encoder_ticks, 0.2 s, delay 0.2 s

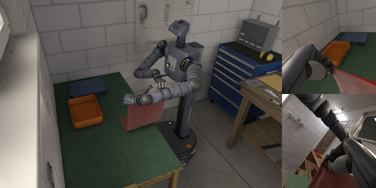R joints 51 1 -72 114 19 -38 33, 346 282 497, 19 74 -64, 16 62 77, 0, tips 14 42 124, 22 52 126, 4 44 124, -13 47 122, -27 49 109. L joints 108 54 -119 67 -15 59 127, 617 277 496, -11 -51 -85, -68 66 -31, 0, tips 15 -40 125, 22 -52 126, 3 -45 124, -12 -47 122, -28 -49 109. Torso joints 744. Base. Camera 1007 1296 1333, -35 -74 -58, -91 42 1
2623,2055,1233,3343,2259,1617,2421,0,14,42,124,22,52,126,4,44,124,-13,47,122,-27,49,109,3276,2665,698,2811,1881,2718,3497,0,15,-40,125,22,-52,126,3,-45,124,-12,-47,122,-28,-49,109,744,0,0,2048

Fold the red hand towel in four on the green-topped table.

2605,2020,1182,3259,2185,1682,2461,0,19,73,108,19,31,117,5,38,120,-13,48,122,-27,49,109,3236,2693,684,2799,1915,2692,3416,0,19,-75,107,18,-31,117,5,-38,120,-12,-47,122,-28,-49,109,744,0,0,2048
